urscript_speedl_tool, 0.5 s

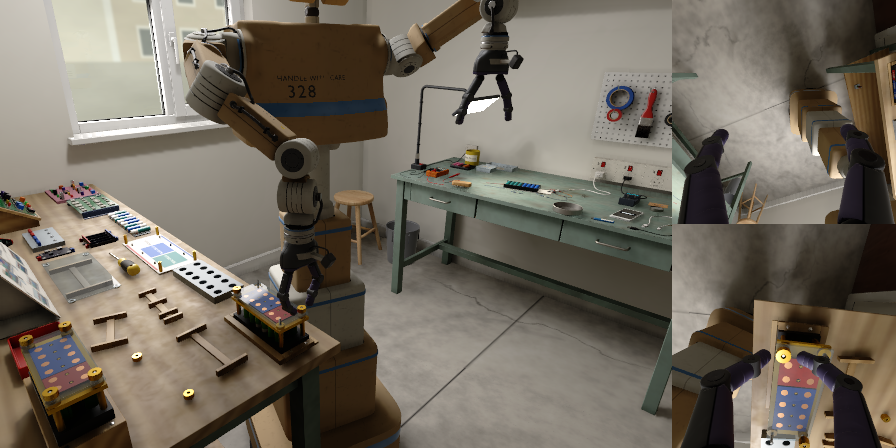R -72 474 754, 0 100 -1, -67 -1 -74, 29, tips 0 -23 146, 0 23 147. L 356 129 1030, 0 100 0, -91 0 -41, 126, tips 0 75 146, 0 -74 147. Base. Camera 1371, 0 36 93, 100 0 0

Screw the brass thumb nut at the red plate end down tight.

speedl(in_tool([0.001, 0.000, 0.002, 0.01, 0.00, -0.91]), a=5) # right
rq_move(196) # right
set_thumb([0.000, 0.000, 0.000]) # right
set_index([0.000, 0.000, 0.000]) # right
speedl(in_tool([0.000, -0.001, 0.000, 0.00, 0.00, 0.00]), a=5) # left
rq_move(0) # left
set_thumb([0.000, 0.000, 0.000]) # left
set_index([0.000, 0.000, 0.000]) # left
set_base([0.000, 0.000, 0.000])
